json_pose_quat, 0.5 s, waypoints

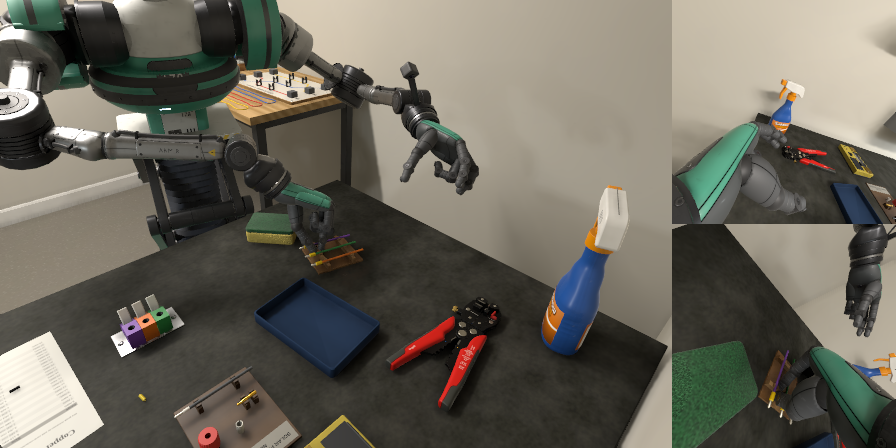R 504 162 19, 35 0 -94, 3 100 2, 0, tips 15 38 123, 16 53 125, 7 46 63, -10 42 56, -22 42 51. L 574 352 149, 53 -69 -49, -81 -58 -7, 81, tips 15 1 125, 24 -96 125, 6 -96 125, -10 -40 66, -21 -39 60. Base. Camera 1059 -67 457, -76 36 -54, 43 90 0
{"right": {"position": [0.504, 0.162, 0.019], "rotation": [0.176, 0.018, 0.984, 0.005], "gripper": 0.000, "thumb": [0.015, 0.038, 0.123], "index": [0.016, 0.053, 0.125], "middle": [0.007, 0.046, 0.063], "ring": [-0.010, 0.042, 0.056], "little": [-0.022, 0.042, 0.051]}, "left": {"position": [0.574, 0.352, 0.149], "rotation": [0.204, 0.760, -0.409, 0.462], "gripper": 0.081, "thumb": [0.015, 0.001, 0.125], "index": [0.024, -0.096, 0.125], "middle": [0.006, -0.096, 0.125], "ring": [-0.010, -0.040, 0.066], "little": [-0.021, -0.039, 0.060]}, "base": [0.000, 0.000, 0.000]}

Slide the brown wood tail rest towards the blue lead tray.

{"right": {"position": [0.500, 0.083, 0.018], "rotation": [0.174, 0.017, 0.985, 0.002], "thumb": [0.017, 0.057, 0.116], "index": [0.021, 0.031, 0.115], "middle": [0.007, 0.046, 0.062], "ring": [-0.010, 0.042, 0.057]}, "left": {"position": [0.684, 0.302, 0.109], "rotation": [0.120, 0.805, -0.501, 0.296], "gripper": 0.084, "thumb": [0.015, 0.003, 0.124], "middle": [0.006, -0.097, 0.125], "ring": [-0.010, -0.040, 0.067], "little": [-0.022, -0.039, 0.060]}}
